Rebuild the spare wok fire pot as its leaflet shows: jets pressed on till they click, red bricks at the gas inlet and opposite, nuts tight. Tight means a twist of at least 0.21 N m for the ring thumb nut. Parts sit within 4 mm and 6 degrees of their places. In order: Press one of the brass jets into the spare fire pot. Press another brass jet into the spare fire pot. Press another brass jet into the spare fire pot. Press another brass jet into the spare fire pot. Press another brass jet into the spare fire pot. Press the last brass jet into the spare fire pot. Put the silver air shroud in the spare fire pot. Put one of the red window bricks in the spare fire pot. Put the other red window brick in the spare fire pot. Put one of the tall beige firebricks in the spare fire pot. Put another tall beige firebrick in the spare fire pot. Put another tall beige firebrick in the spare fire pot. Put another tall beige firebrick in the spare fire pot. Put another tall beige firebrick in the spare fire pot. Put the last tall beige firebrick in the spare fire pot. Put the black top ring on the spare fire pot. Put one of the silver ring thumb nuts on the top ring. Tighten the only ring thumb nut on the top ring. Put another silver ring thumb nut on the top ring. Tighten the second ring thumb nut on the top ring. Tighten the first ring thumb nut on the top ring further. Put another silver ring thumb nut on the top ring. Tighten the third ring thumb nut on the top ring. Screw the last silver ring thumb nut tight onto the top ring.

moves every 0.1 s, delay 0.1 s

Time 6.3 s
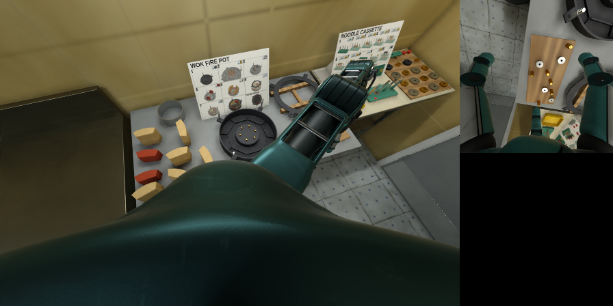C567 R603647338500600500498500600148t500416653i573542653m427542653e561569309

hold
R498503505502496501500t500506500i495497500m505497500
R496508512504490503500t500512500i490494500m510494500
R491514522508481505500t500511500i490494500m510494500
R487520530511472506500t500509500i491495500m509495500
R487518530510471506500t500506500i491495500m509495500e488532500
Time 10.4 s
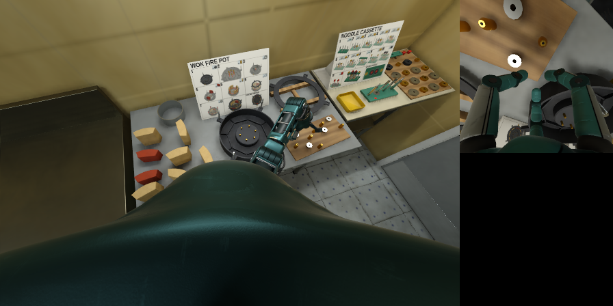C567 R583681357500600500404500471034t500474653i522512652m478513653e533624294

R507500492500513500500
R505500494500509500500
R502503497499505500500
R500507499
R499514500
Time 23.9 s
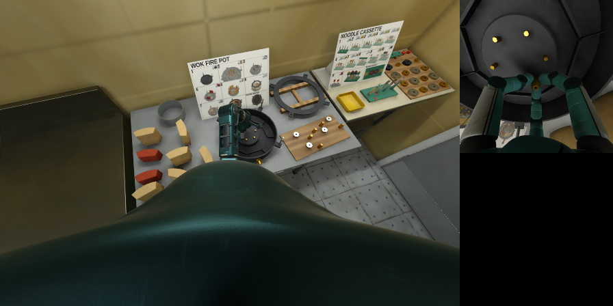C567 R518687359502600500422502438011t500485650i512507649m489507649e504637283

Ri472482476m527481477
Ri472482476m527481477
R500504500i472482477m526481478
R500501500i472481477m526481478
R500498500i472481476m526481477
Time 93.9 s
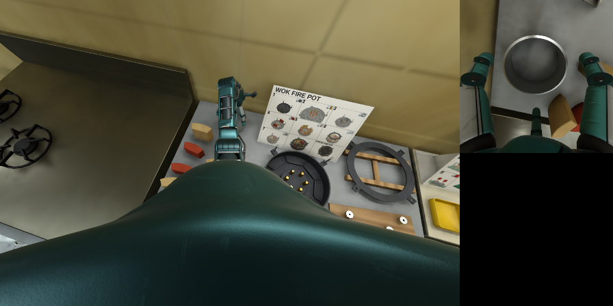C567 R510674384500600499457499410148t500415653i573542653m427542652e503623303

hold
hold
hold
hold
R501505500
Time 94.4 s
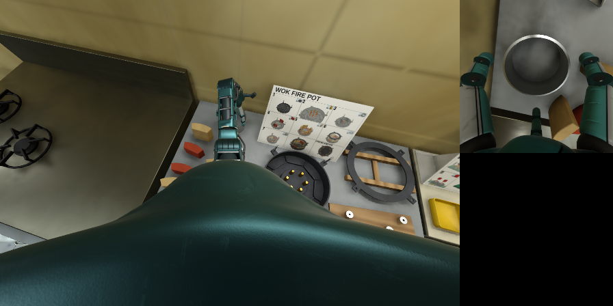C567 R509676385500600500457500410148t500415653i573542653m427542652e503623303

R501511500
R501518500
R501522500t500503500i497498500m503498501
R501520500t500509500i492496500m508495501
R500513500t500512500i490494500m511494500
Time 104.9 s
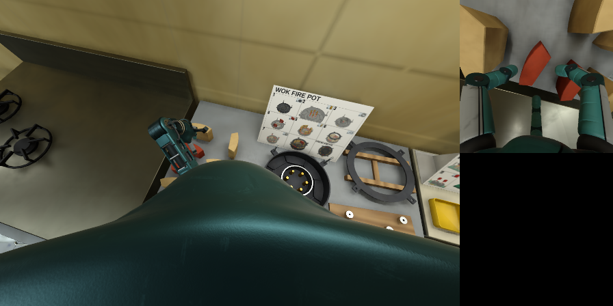C567 R457673336500600500456500410073t500455652i539522653m461522653e485639271

hold
hold
hold
hold
R500504500
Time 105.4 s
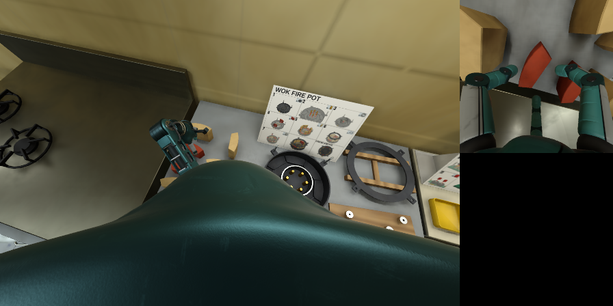C567 R457674335500600500456500410073t500455652i539522653m461522653e486640270

R500510500
R500517500500499501500
R500521500
R500519500
R500513500
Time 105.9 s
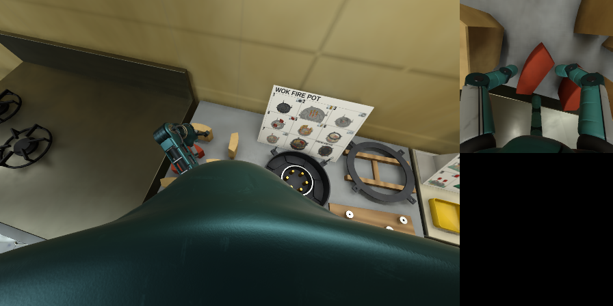C567 R457681336500600500457500410073t500455652i539522653m461522653e487640268

R500506500
hold
hold
Rt500503500i498499500m503499500
Rt500508500i493496500m507496500
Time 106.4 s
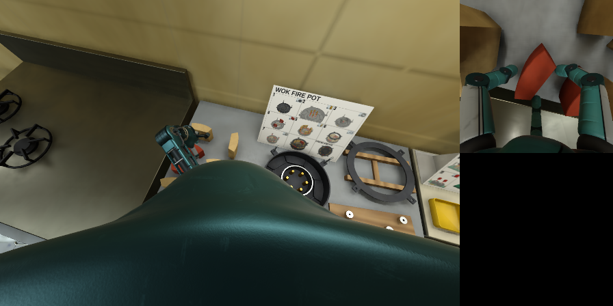C567 R457684336499600500457500410073t500455652i539522653m461522653e488641268

Rt500512500i490494500m511494500
Rt500512500i489494500m511494500
Rt500503499i496498499m504498499
Rt500514495i483490493m517490493
Rt500526489i470483484m530483484
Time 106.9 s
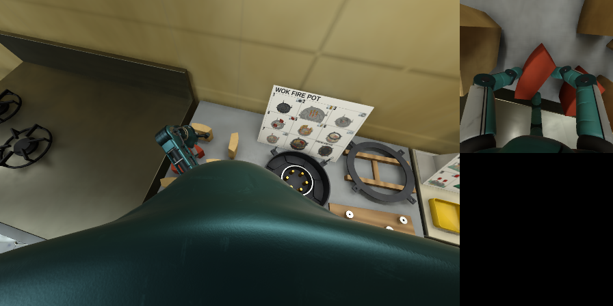C567 R457684336499600500457500410054t500464653i531518653m470517653e488641268

Rt500532486i466480480m534480480
Rt500534484i473484484m526484484
R500499500t500534486i475486485m524486485
R500499499i478487486m522487486
R499499498
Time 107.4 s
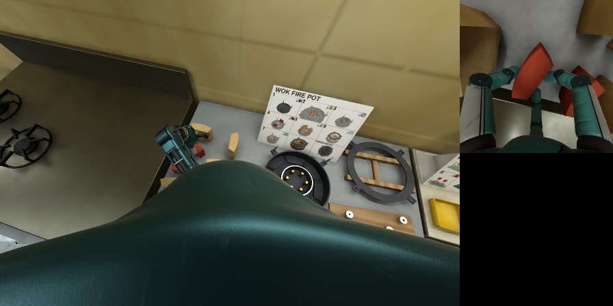C567 R457684335499600500457500410039t500460653i519511648m481511649e488641268

R499499497
hold
Ri480487486m520487486
R500495500i480486486m520487486
R500491500t500536485i480486486m520486486
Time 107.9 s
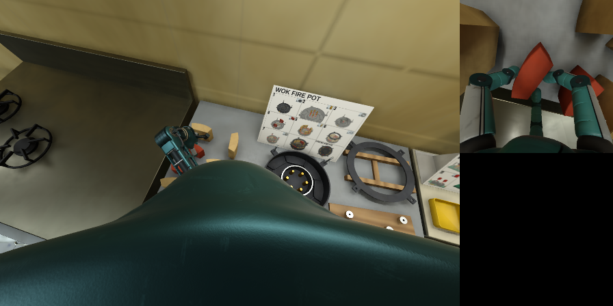C567 R456684335499600500457500410039t500459653i518511648m482511648e488641267

R500484500i480486486m520486486
R500480500i480486487m520486487
R500476500i481485487m519486487
R500477500i481485487m519485487
R500482500i481485486m519485486
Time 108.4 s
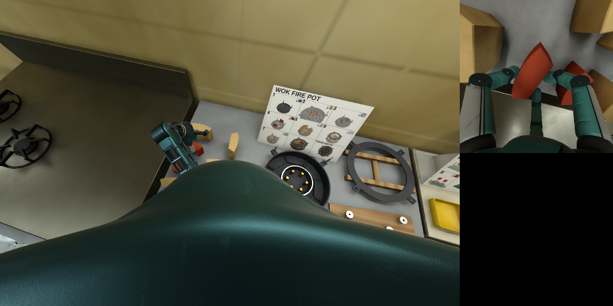C567 R456676334499600500457500410038t500459653i518511648m482510648e487640268

R500488500i481485486m519485486
R500492500i481484487m519485487
Ri482484487m518485487
Ri482484487m518484487
Ri482483486m518484486
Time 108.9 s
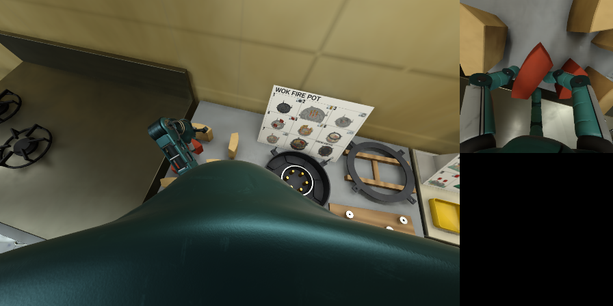C567 R456671335499600500457500410038t500459653i518511648m482510648e485639270

Ri482483487m518484487
R500494500i482483487m518484487e499495500
R500485500i482483487m517484487e499486500
R500476500i483483487m517484487e499479501
R500473499i483483487m517484487e499477501
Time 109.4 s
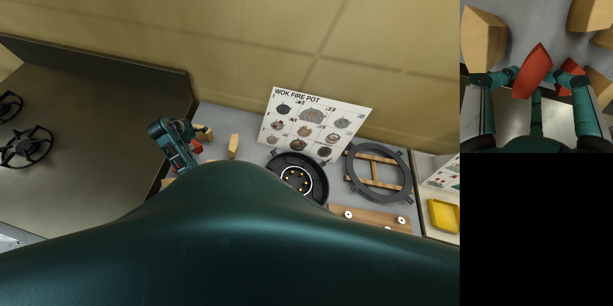C567 R456671335499600500457500410038t500459653i518511648m482510648e485641270

R501473499i483483487m517484488e499478501
R501477499i483483487m516484488e500479500
R500485500i483483487m516484488e501482499
Ri483483487m516483488
Ri484482487m516483488
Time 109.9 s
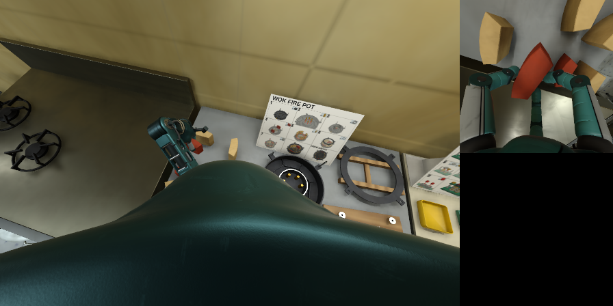C567 R456670335499600500457500410038t500459653i518511648m482510648e485639270

Ri484482487m516483488
Ri484482487m515483488
Ri484482487m515483488
R500496500501501500500i484482488m515483489
R500492502502502501500i484482488m515483489
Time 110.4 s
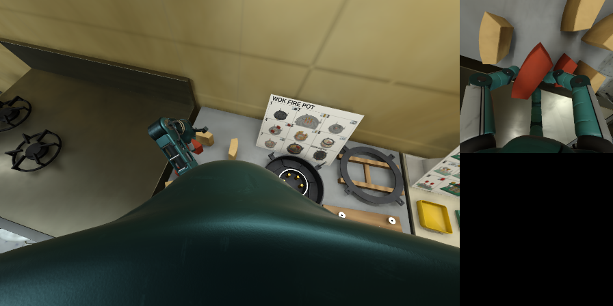C567 R456671335499600500457500410038t500459653i518511648m482510648e485639270

R498487509505506504500i485482488m514483489
R496482519510514508500i485482488m514483489
R497480530515524514500i485482488m514483489
R500479538518533520500i485482488m514483489
R507482541518540524500i485481488m513483489
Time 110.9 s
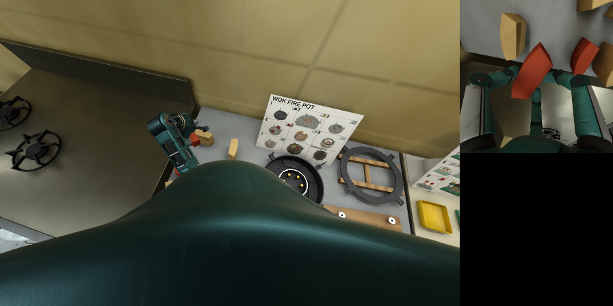C567 R455664345486597518435505424038t500459653i518511648m482510649e485639272

R516488539514544525500i486481488m513483489
R526494535510545526500i486481488m513483489
R532496534508545527500i486481488m513483490
R538496533507544528500i486481488m512483490
R543496531507543527500i486481488m512483490
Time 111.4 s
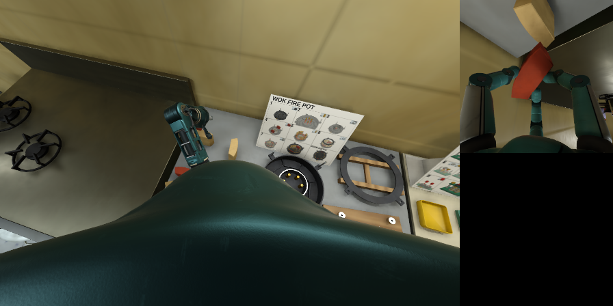C567 R464660363474582551403479484038t500459653i518511648m482510649e488637277

R550498527505542526500i487481488m512482490
R555500523504541526500i487481489m512482490
R561502517503540526500i487481489m511482490
R564503511501539525500i487481488m511482490
R567504505501539524500i487481488m511482490
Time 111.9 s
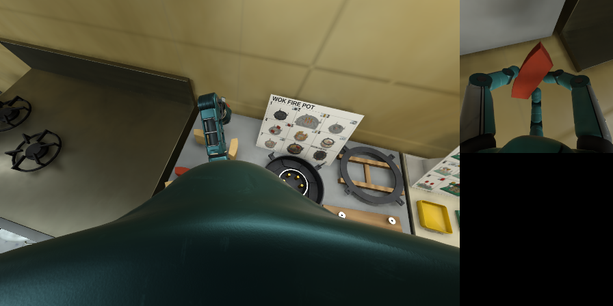C567 R494660378489566575443434549038t500459653i518510648m482510648e497636283

R568503500501539523500i488480489m511482491
R569504495501539524500i488480489m510482491
R569501493503539524500i488480489m510482491
R569501490505539523500i488480489m510482491
R568499486506539523500i478487486m522487485
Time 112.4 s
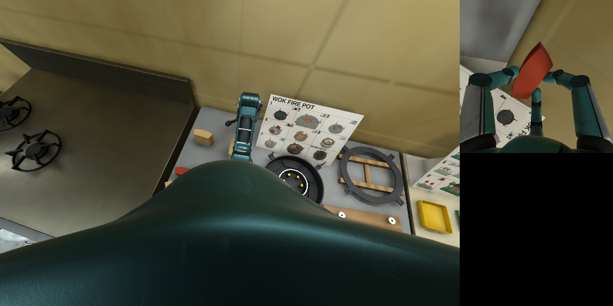C567 R530663377514564575518424562038t500459653i518510648m482510649e511635285

R566499482507539523500
R563499478507539524500
R558501472507539524500i481489487m518490488
R555502467505540525500m518490487
R547504463504540526500
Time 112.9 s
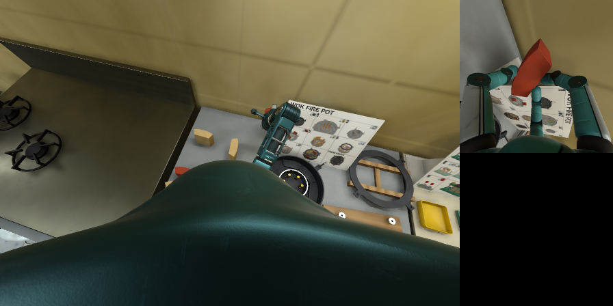C567 R563663367535568564579441518034t500457653i514508647m486508647e524635280

R541505460503541527500
R532508457501542529500
R525508457500544529500
R522510456498545529500i485491489m512493491
R520512456496547528500
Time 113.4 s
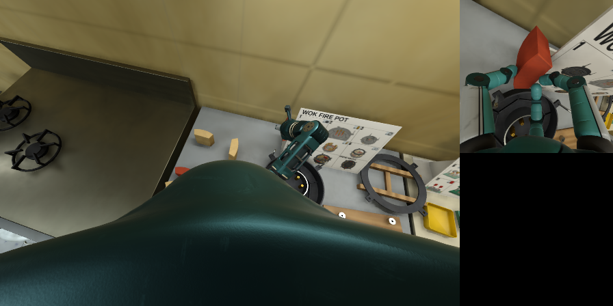C567 R579667346534586538586489450012t500470649i509505644m497501639e531637271

R512515461495547529500t500487509i516509509m478513513
R507514467494548527500t500483510
R506513473494548523500t500484508
R508512478495546518500
R510513482496540513500
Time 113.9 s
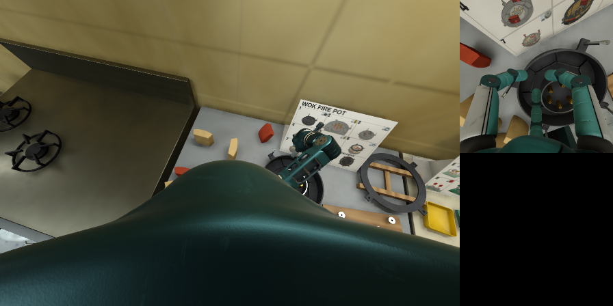C567 R584673329512598513527509404035t500474651i522513652m478513652e532638266

R511514488497531508500
R509513493498522504500
R506511497499512502500
R502507499499505500500
R500503500
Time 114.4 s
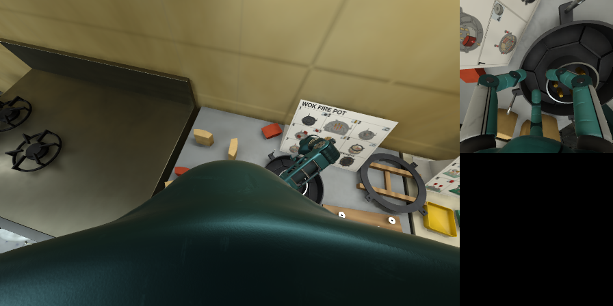C567 R588680323501600505475505403040t500471652i524514652m476514652e531638265

hold
hold
hold
hold
hold
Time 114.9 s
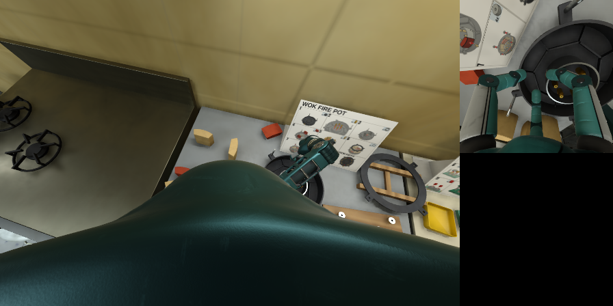C567 R588681323501600505474505404040t500471652i524514652m476514652e531639265

hold
R496496503500497500500t500495500i505503500m495503500
R492492506500492500500t500489500i510506500m490506500
R485486512500486499500t500485500i514508500m486508500
R477482518499479499500t500483500i515509500m485509500
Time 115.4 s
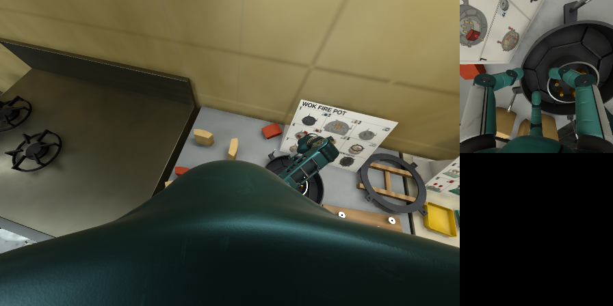C567 R586679325501600505481505402055t500464652i531518652m469518652e531638266

R469480524499471499500t500483500i516509500m485509500
R463480529499463499500t500483500i516509500m484509500
R461484532499457498500t500483500i516509500m484509500
R462490533498454498500t500482500i516509500m484509500
R465496536499451498500t500483500i515509500m484509500
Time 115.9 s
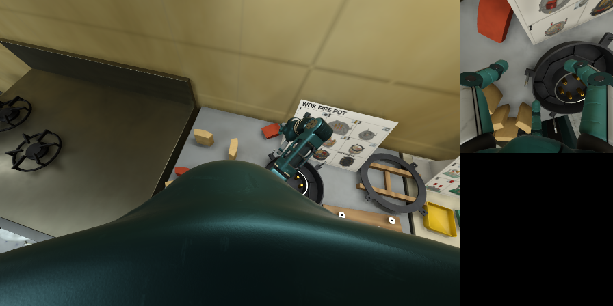C567 R569670339503600504542502409111t500436653i555532653m445532653e532636274

R469500539499450497500t500481500i515509500m485509500
R475505541500450496500t500489500
R480509543501450496500
R483512541503450494500
R486513537504450492500
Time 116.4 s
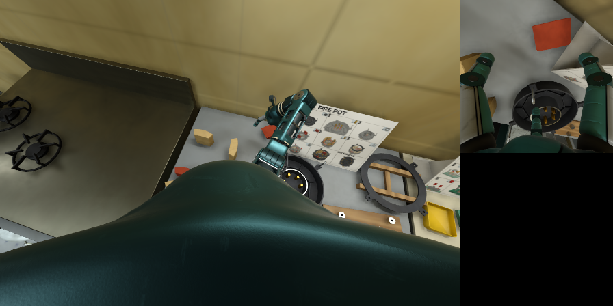C567 R555672359506600507597496477148t500416653i573542653m427542653e535624293

R487512530504451491500
R488508525504451490500
R488505519503451488500
R489502515503451488500
R491499512501451487500
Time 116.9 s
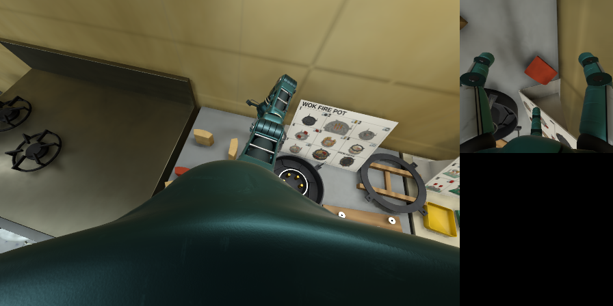C567 R549676373512597521577478559148t500416653i573542653m427542653e532608310

R493498509498452487500
R494496506495452488500
R494496502492452489500
R493494498490452490500
R493494495487452491500
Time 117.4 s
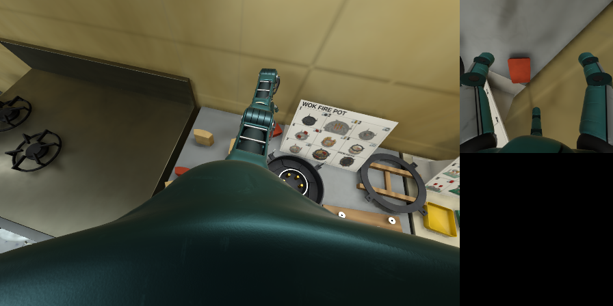C567 R546675377510596525499475597148t500416653i573542653m427542653e524602317

R495493493485453493500
R497492492484452494500
R501493490484452496500
R505493489485451498500
R511493489487451499500
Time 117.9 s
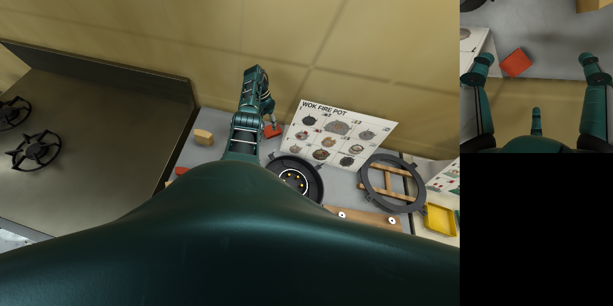C567 R544672373507599508428500570148t500416653i573542653m427542653e516606316

R516493489489452500500
R518495489491458501500
R517496490493465501500
R514498492496475501500
R509499495499483501500
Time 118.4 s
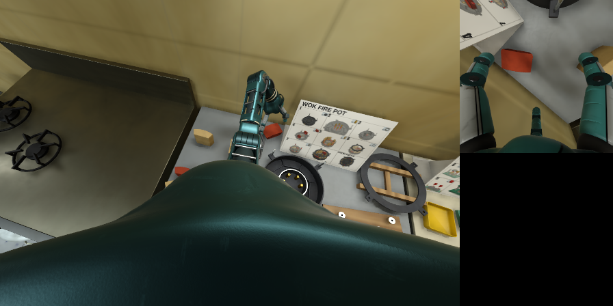C567 R552668367506600493400506493148t500416653i573542653m427542653e517618306

R505500498500492500500
hold
R500500500500500500500
hold
B501500500
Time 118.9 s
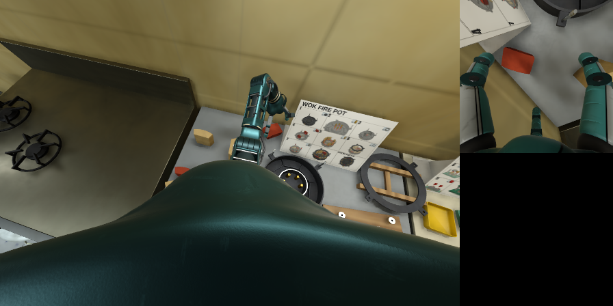C567 R554668366506600493402505482148t500416653i573542653m427542653e518621303

B510500500
B524500500
B535500500
B537500500
B528500500
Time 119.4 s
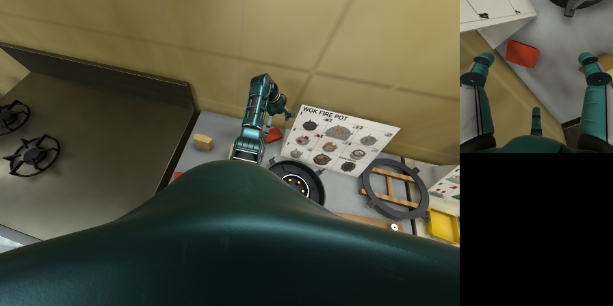C566 R554668367506600494402505482148t500416653i573542653m427542653e518621305

hold
hold
hold
hold
hold
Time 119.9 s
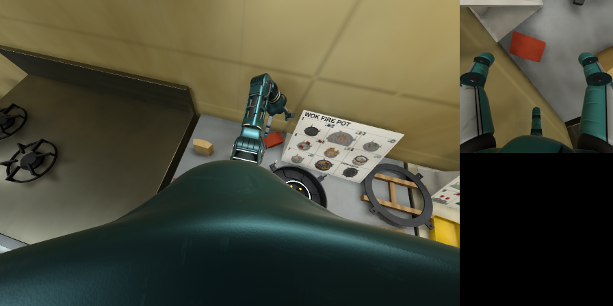C566 R554668367506600494402505482148t500416653i573542653m427542653e518621305

hold
hold
hold
hold
hold
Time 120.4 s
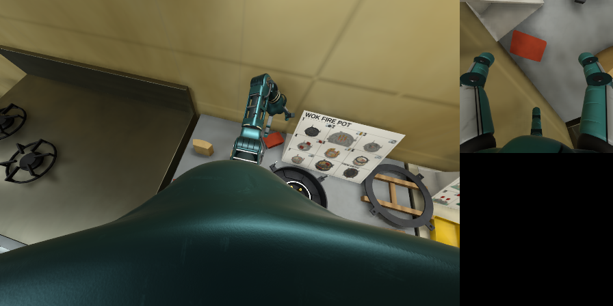C567 R554668366506600493402505482148t500416653i573542653m427542653e518621303

hold
R500504502
R500510502e500509500
R500517500e500518500
R500523499e500523500
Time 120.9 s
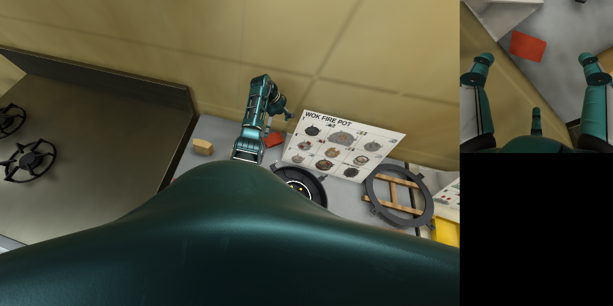C567 R554669366506600493402505482148t500416653i573542653m427542653e518620303

R500526499e500522499
R500525500e500521499
R500522501e500521500
R500521501e500522500
R500521500e500522500
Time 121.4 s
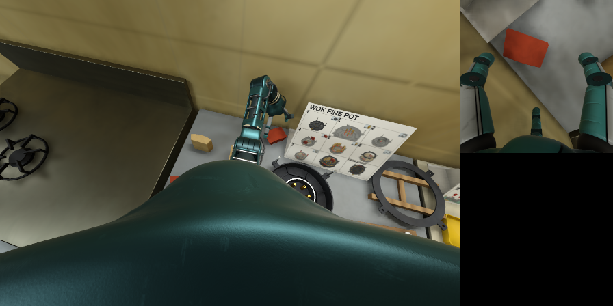C567 R554670366506600493402505482148t500416653i573542653m427542653e518621303

R500521499e500522500
R500519500e500521500
R500515500e500521501
R500507500e500513501
hold
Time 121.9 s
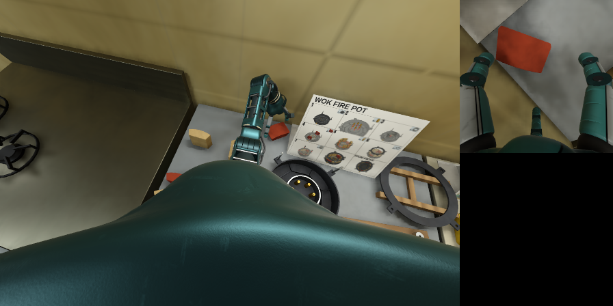C567 R554668366506600493402505482148t500416653i573542653m427542653e518620303

hold
hold
hold
R502504501
R505508503
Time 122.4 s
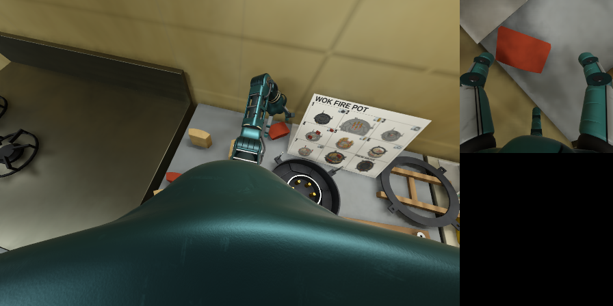C567 R554668366506600493402505482148t500416653i573542653m427542653e518621303

R510512505
R513516506
R512518506
R510518506500500501500
R506517505
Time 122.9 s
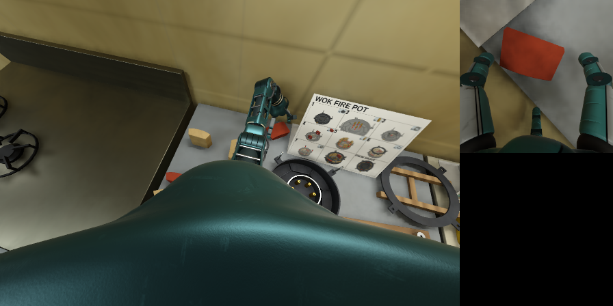C567 R559676369506600493402505482148t500416653i573542653m427542653e521618305

R503516502
R501514500
R501511500
R500508501
R500505500
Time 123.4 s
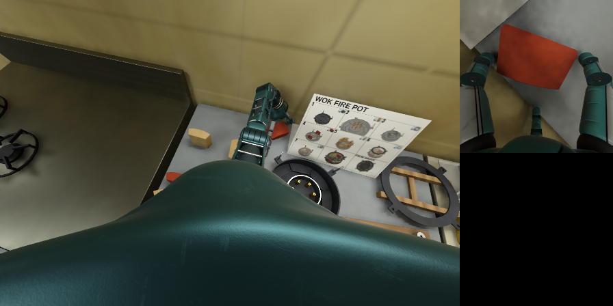C567 R561683370505600493402504482148t500416653i573542653m427542653e522615308

hold
R500501500
hold
Rt500506500i495497500m505497500
Rt500511500i490494500m509495500
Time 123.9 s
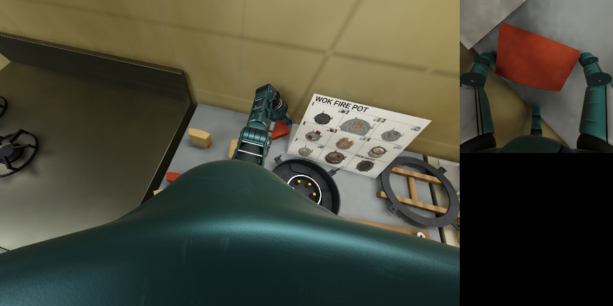C567 R561684370505600493402504482148t500416653i573542653m427542653e522615308

Rt500511499m509495499
Rt500509499i492495499m508495499
Rt500498500i491495499m509495499
Rt500493501i502501500m510494500
Rt500504502i493496502m507496501
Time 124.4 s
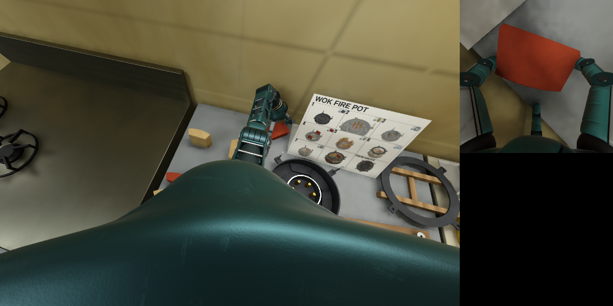C567 R561684369505600493402504482125t500424652i561535652m443533652e522615308

Rt500521503i475485502m521488501
Rt500535501i457475496m535480495
Rt500536500i455474493m535480492
R499499500t500540498i450471487m528484488
R499497500500500500500t500541496i453473489m511494495
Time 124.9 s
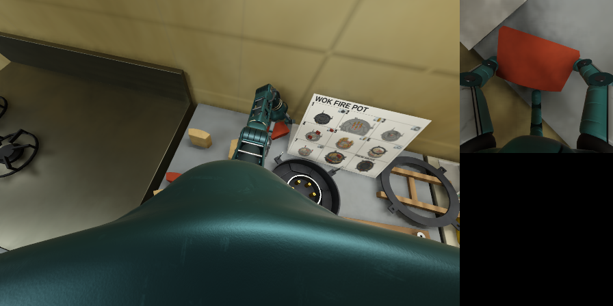C567 R561684370505600493402504483091t500427653i558533653m480511648e522615308

R498493499t500535498i461477494m495503503
R498488499t500525500i473484498m482510508
R495484497t500517501i480488500m477513507
R492480495t500512501i484491500m480512504
R489478494t500509501i487493501m485509502
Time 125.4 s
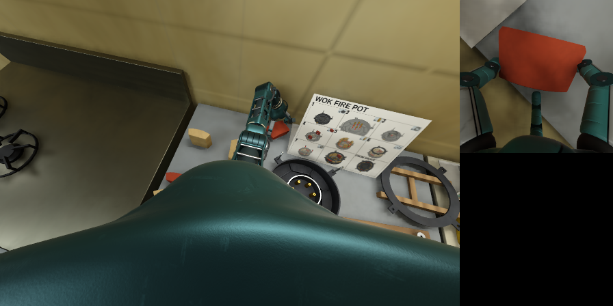C567 R559680369505600494402504483097t500431652i557533652m469518652e521617306

R488480494t500507501i489494501m489506501
R489483496t500506501i491495501m491505500
R492488496t500506501i493496501m493504500
R496492498t500506501i494497501m495503500
Rt500508501i491495501m499500500
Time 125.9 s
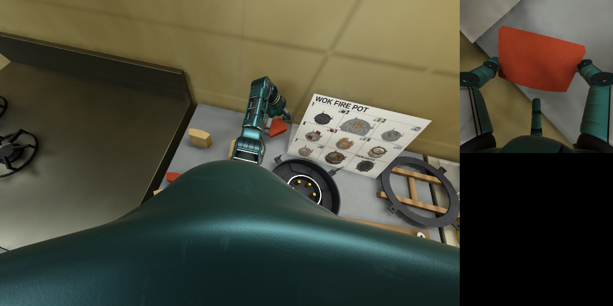C567 R554672366505600494402504483111t500429652i557533652m453527653e518621303

Rt500514500i484491500m508495499
R499502499t500513500i485491499m511493499
Rt500502500i504502500m495503500
R500502500
hold
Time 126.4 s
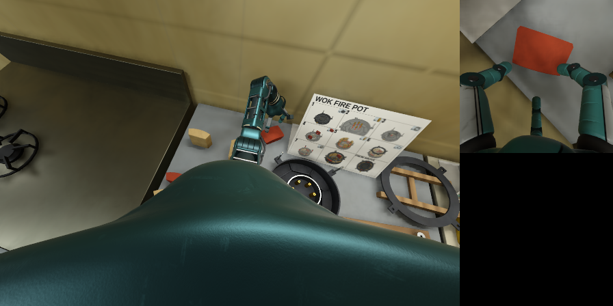C567 R554671366505600493402504483090t500443653i545526653m455526653e518621303

R500500500
hold
R500501500500503501500t500495500i505503500m495503500
R500503500501509503500t500490500i509505500m490506500
R500506500501515505500t500485500i513507500m487508500
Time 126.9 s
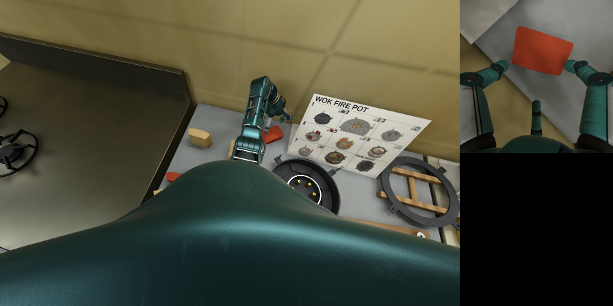C567 R554672366504600493401503486107t500438653i554531653m447531653e518621303

R500510500501519506500t500486500i514508500m486508500
R501513500501518505500t500489499
R501515502501511503500t500493499
R500514503500504502500
R500514503t500499500
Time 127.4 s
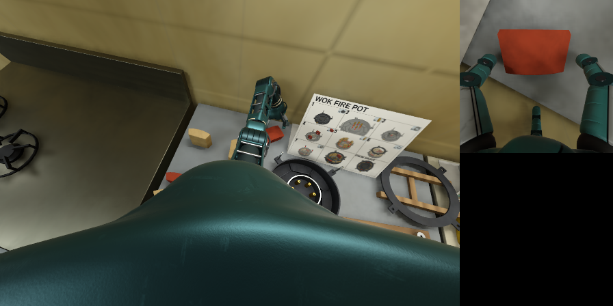C567 R554678367495600495401495511144t500419652i569540653m431540653e521615308

R501513502
R501513501
R500510501
R500507501
R500504500t500507501i496498500m504498500
